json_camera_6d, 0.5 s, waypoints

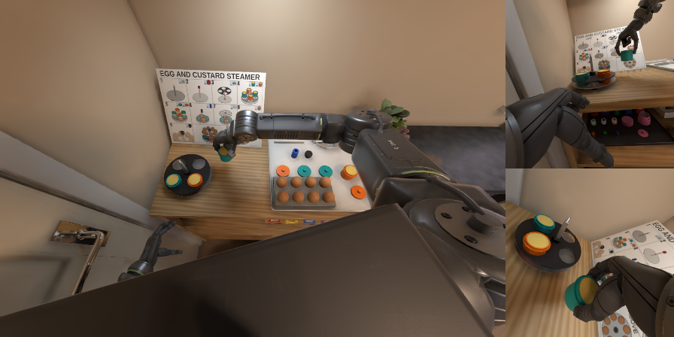R -105 -63 642, 0 50 87, -86 -45 26, 45, tips 12 10 105, 20 68 106, 6 68 105, -9 35 47, -18 34 43. L -264 238 582, 48 4 88, 33 92 -22, 81, tips 13 10 103, 18 -89 104, 3 -90 105, -11 -90 102, -24 -88 86. Base. Head -15 60. Camera 632, 0 -50 -87
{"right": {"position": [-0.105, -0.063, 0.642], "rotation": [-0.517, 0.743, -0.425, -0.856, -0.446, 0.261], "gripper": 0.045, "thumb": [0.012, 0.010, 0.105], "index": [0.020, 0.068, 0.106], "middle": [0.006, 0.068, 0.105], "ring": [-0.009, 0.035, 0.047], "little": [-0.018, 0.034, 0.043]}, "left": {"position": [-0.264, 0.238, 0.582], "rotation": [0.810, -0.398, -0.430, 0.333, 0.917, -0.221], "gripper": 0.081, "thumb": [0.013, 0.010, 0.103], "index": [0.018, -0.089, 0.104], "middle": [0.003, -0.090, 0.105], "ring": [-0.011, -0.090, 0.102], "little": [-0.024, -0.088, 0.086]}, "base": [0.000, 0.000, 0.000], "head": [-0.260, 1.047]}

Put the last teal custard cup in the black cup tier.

{"right": {"position": [-0.222, -0.052, 0.642], "rotation": [-0.442, 0.778, -0.447, -0.897, -0.384, 0.220], "gripper": 0.031, "thumb": [0.013, 0.022, 0.104], "index": [0.019, 0.062, 0.105], "middle": [0.005, 0.061, 0.104], "ring": [-0.008, 0.034, 0.048], "little": [-0.018, 0.034, 0.043]}, "left": {"position": [-0.265, 0.239, 0.582], "rotation": [0.809, -0.399, -0.431, 0.334, 0.916, -0.221], "gripper": 0.081, "thumb": [0.013, 0.010, 0.103], "index": [0.018, -0.089, 0.104], "middle": [0.003, -0.090, 0.105], "ring": [-0.011, -0.090, 0.102], "little": [-0.024, -0.088, 0.086]}, "base": [0.000, 0.000, 0.000], "head": [-0.260, 1.047]}
